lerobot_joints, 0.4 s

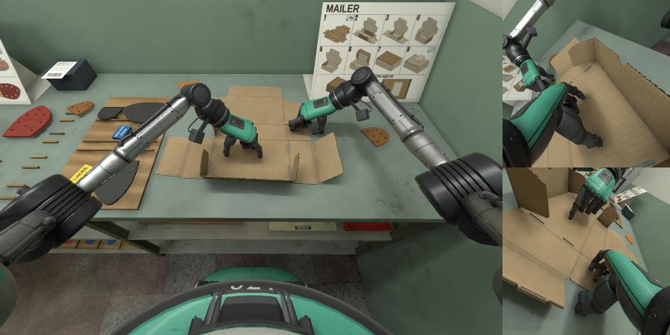R joints 56 28 -39 54 86 -81 -80, 577 -181 -2, 1 8 -100, 5 100 8, 30, tips 16 16 107, 16 78 107, 6 43 74, -10 41 66, -21 39 60. L joints 49 26 -49 88 76 -77 -53, 474 22 15, 1 -1 -100, 7 100 -1, 60, tips 15 6 124, 15 -95 125, 6 -44 73, -9 -41 64, -21 -39 58. Torso joints 258. Base. Head 0 50. Camera 117 0 479, 55 0 -83, 0 -100 0
{"right_j1.pos": 56.3, "right_j2.pos": 27.7, "right_j3.pos": -39.1, "right_j4.pos": 54.4, "right_j5.pos": 86.2, "right_j6.pos": -80.7, "right_j7.pos": -79.9, "right_grip.pos": 31, "right_thumb_x.pos": 16.5, "right_thumb_y.pos": 15.8, "right_thumb_z.pos": 106.9, "right_index_x.pos": 15.9, "right_index_y.pos": 78.3, "right_index_z.pos": 107.5, "right_middle_x.pos": 5.8, "right_middle_y.pos": 43.4, "right_middle_z.pos": 74.4, "right_ring_x.pos": -9.7, "right_ring_y.pos": 40.5, "right_ring_z.pos": 65.8, "right_little_x.pos": -20.9, "right_little_y.pos": 39.4, "right_little_z.pos": 59.6, "left_j1.pos": 48.7, "left_j2.pos": 25.8, "left_j3.pos": -48.5, "left_j4.pos": 87.6, "left_j5.pos": 76.4, "left_j6.pos": -76.5, "left_j7.pos": -52.9, "left_grip.pos": 63, "left_thumb_x.pos": 15.1, "left_thumb_y.pos": 5.9, "left_thumb_z.pos": 124.0, "left_index_x.pos": 14.7, "left_index_y.pos": -95.1, "left_index_z.pos": 125.3, "left_middle_x.pos": 6.3, "left_middle_y.pos": -43.6, "left_middle_z.pos": 72.6, "left_ring_x.pos": -9.5, "left_ring_y.pos": -40.7, "left_ring_z.pos": 64.2, "left_little_x.pos": -21.5, "left_little_y.pos": -38.9, "left_little_z.pos": 58.1, "t1.pos": 258.1, "forward.pos": 0.0, "left.pos": 0.0, "turn_left.pos": 0.0, "pan.pos": 0.0, "tilt.pos": 50.3}

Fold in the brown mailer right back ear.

{"right_j1.pos": 56.9, "right_j2.pos": 25.7, "right_j3.pos": -39.6, "right_j4.pos": 53.1, "right_j5.pos": 85.7, "right_j6.pos": -80.1, "right_j7.pos": -79.4, "right_grip.pos": 32, "right_thumb_x.pos": 15.4, "right_thumb_y.pos": 15.1, "right_thumb_z.pos": 106.9, "right_index_x.pos": 15.5, "right_index_y.pos": 78.4, "right_index_z.pos": 107.3, "right_middle_x.pos": 5.7, "right_middle_y.pos": 43.4, "right_middle_z.pos": 73.9, "right_ring_x.pos": -9.7, "right_ring_y.pos": 40.6, "right_ring_z.pos": 65.8, "right_little_x.pos": -20.6, "right_little_y.pos": 39.4, "right_little_z.pos": 59.6, "left_j1.pos": 48.1, "left_j2.pos": 25.4, "left_j3.pos": -49.2, "left_j4.pos": 85.6, "left_j5.pos": 75.9, "left_j6.pos": -75.9, "left_j7.pos": -54.3, "left_grip.pos": 59, "left_thumb_x.pos": 14.7, "left_thumb_y.pos": 2.2, "left_thumb_z.pos": 124.7, "left_index_x.pos": 15.2, "left_index_y.pos": -95.6, "left_index_z.pos": 125.5, "left_middle_x.pos": 6.3, "left_middle_y.pos": -43.6, "left_middle_z.pos": 72.7, "left_ring_x.pos": -9.5, "left_ring_y.pos": -40.7, "left_ring_z.pos": 64.2, "left_little_x.pos": -21.3, "left_little_y.pos": -38.8, "left_little_z.pos": 58.1, "t1.pos": 257.1, "forward.pos": 0.0, "left.pos": 0.1, "turn_left.pos": 0.0, "pan.pos": -0.1, "tilt.pos": 50.3}
